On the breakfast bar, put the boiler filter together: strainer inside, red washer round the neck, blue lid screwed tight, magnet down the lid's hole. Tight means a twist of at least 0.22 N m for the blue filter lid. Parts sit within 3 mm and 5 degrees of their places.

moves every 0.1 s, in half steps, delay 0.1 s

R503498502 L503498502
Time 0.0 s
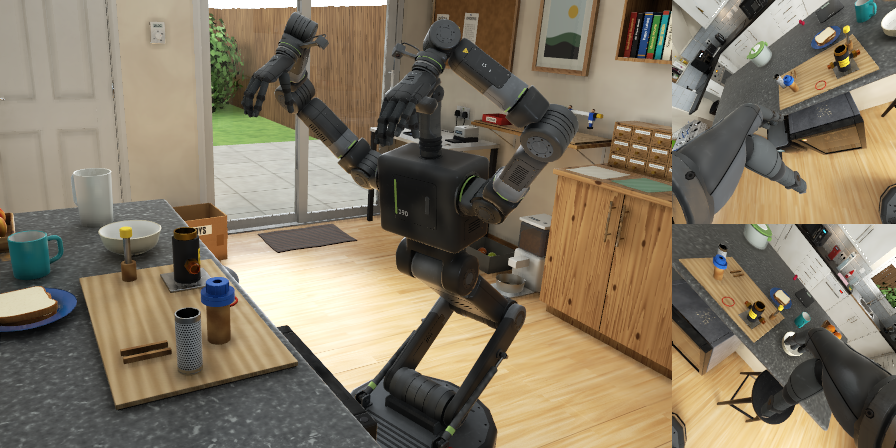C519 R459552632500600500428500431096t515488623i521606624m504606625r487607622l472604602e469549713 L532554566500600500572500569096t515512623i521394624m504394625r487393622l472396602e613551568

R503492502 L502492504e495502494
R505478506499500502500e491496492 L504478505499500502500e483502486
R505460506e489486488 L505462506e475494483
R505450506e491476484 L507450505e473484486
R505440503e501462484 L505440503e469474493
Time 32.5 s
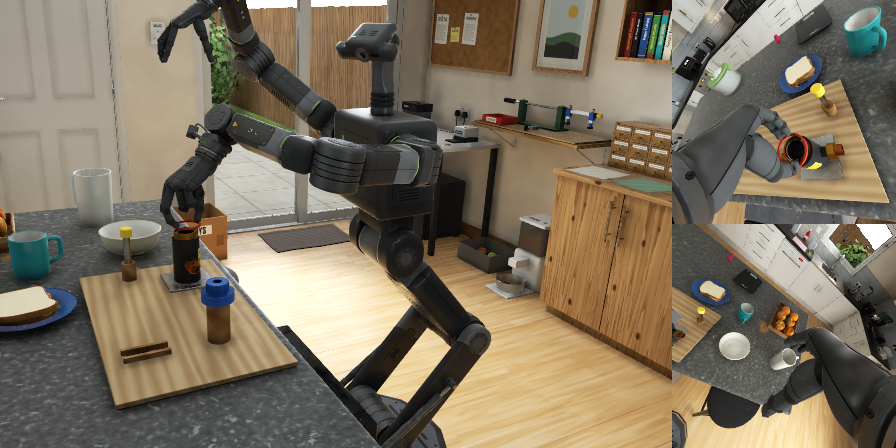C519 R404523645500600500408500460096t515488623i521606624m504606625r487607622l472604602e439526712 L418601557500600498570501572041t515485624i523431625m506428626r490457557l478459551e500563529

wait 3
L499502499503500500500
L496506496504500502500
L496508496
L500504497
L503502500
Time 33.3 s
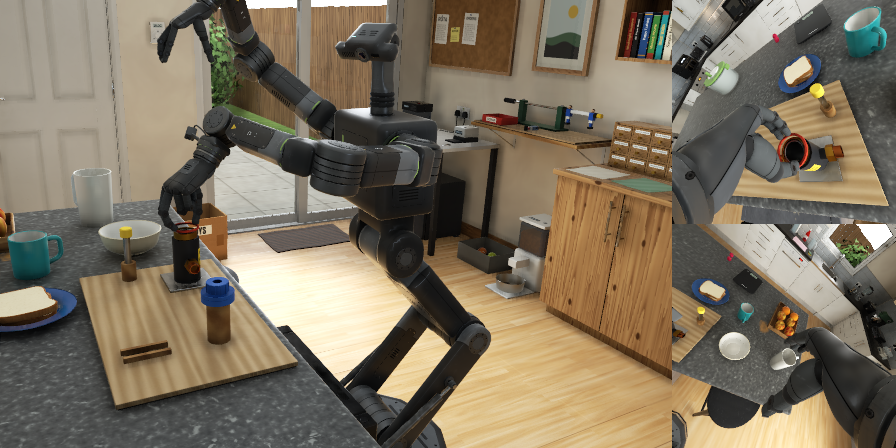C519 R404523645500600500408500460096t515488623i521606624m504606625r487607622l472604602e439527712 L417602556500600500570500572041t515485624i523431625m506428626r490457557l478459551e500564529

hold
hold
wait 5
L503500500
L503502500
L503504500
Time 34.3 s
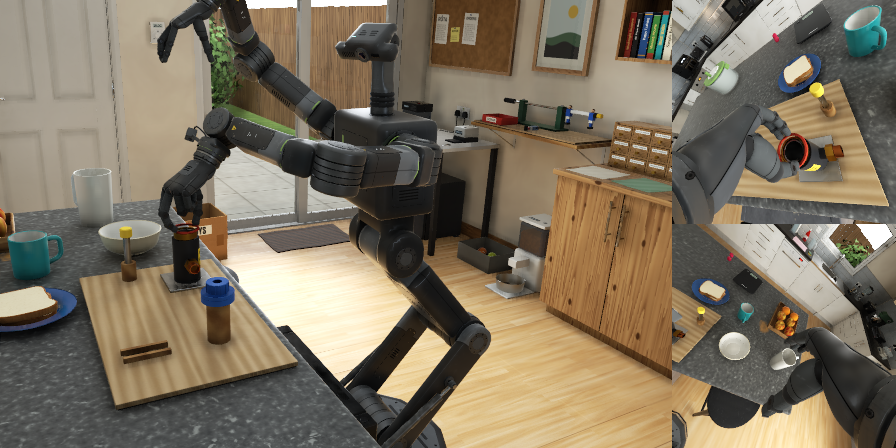C519 R404523645500600500408500460096t515488623i521606624m504606625r487607622l472604602e439526712 L418603556500600500570500572041t515485624i523431625m506428626r490457557l478459551e500564529

L500504500
hold
L501500501
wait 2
L503498500
hold
Lt501486498i500504499m500507497
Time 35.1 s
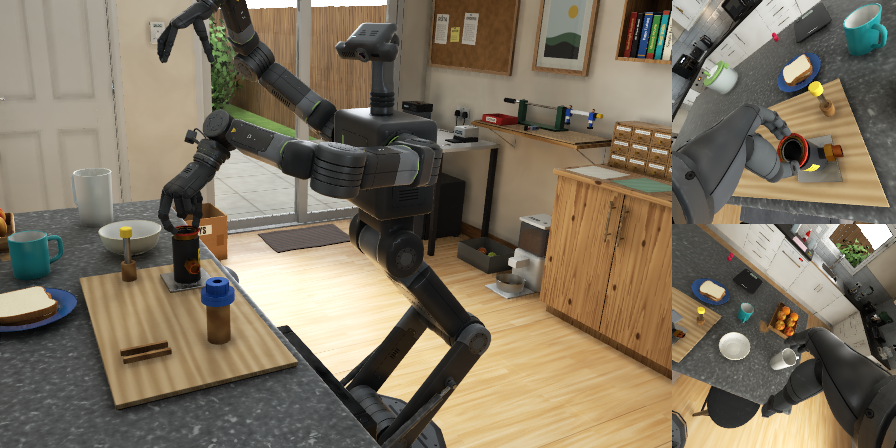C519 R404523645500600500408500460096t515488623i521606624m504606625r487607622l472604602e439526712 L417604556500600500570500572041t515485624i523431625m506428626r490457557l478459551e500565529

Lt501492499i500498500m500501498r500501502l501501503
Lt500499500i500491501m500494500r500502506
Lt500502500i500489501m500492500r500502508l501502507
Lt500503500m500492500
Lr500501503
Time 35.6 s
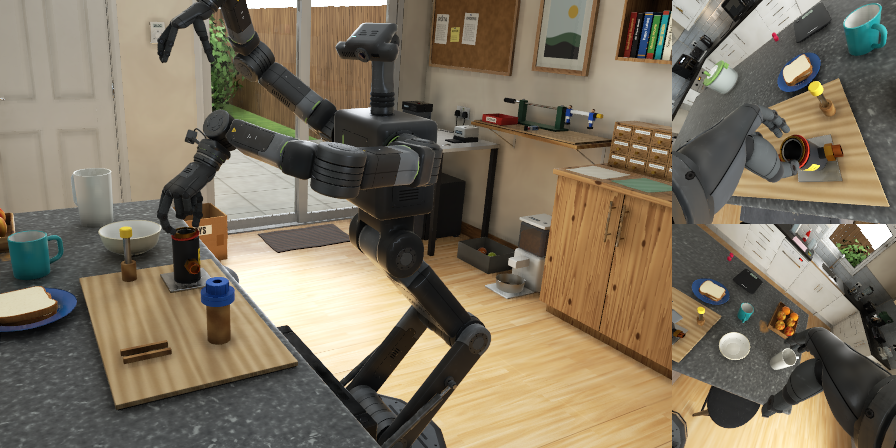C519 R405523645500600500408500460096t515488623i521606624m504606625r487607622l472604602e439526712 L418604556500600500570500572049t515485624i523422626m506422625r490459563l479461557e500565529

Lm500499500r500500502l500500502
hold
L506498503499500499500r500500501
L508500506
L510500508499500499500e497494503
L508504506e499496501
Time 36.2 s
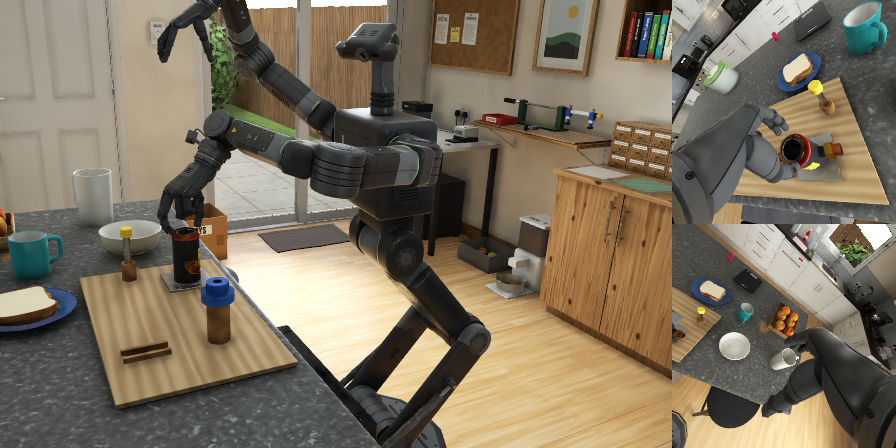C519 R404523645500600500408500460096t515488623i521606624m504606625r487607622l472604602e439526712 L418604557500600500570500572053t515488624i523419626m506419625r490460566l479461560e500565529

L506506503e499500501
L503508500e500502500
L501508499
L503510500
hold
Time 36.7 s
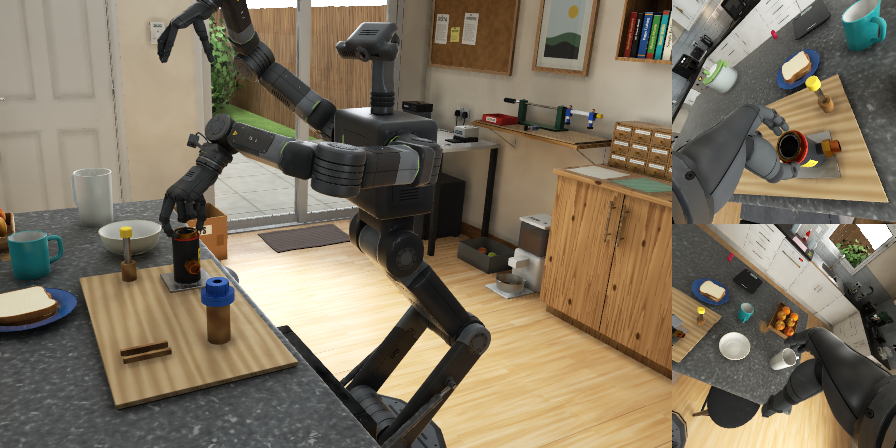C519 R404523645500600500408500460096t515488623i521606624m504606625r487607622l472604602e439526712 L419607557501600499570500572053t515488624i523419626m506419625r490460566l479461560e500565529

hold
hold
L503480497499496501500t500504500i500495499m500495500
L508462488499492501500t500506500i500493499m500493500
L520452463500486500500i500494500
L533456435500482500500
